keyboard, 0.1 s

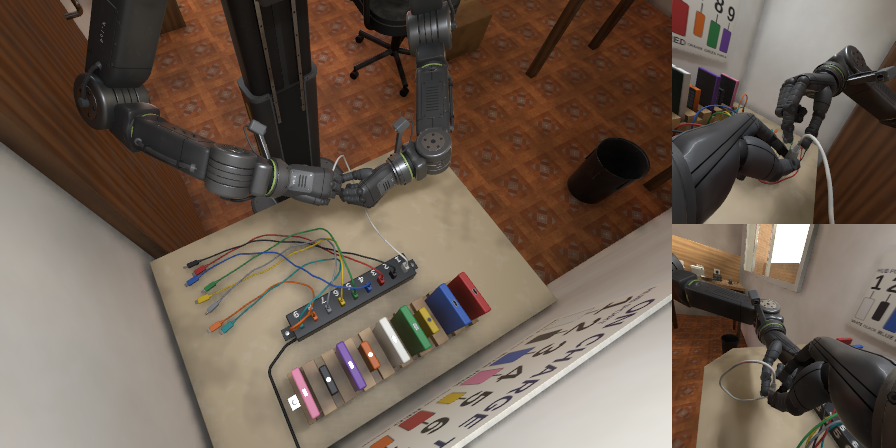R -9 585 366, 30 85 43, 94 -20 -26, 10, tips 12 24 105, 13 55 105, 6 37 62, -8 34 55, -18 33 50. L 3 613 374, -88 40 24, 31 12 94, 0, tips 18 -34 104, 13 -49 106, 5 -37 56, -9 -35 50, -18 -34 45. Base. Camera 759, 1 90 43, 100 -1 0

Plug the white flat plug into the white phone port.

R> f1 w2 k3 e1 j3 x1
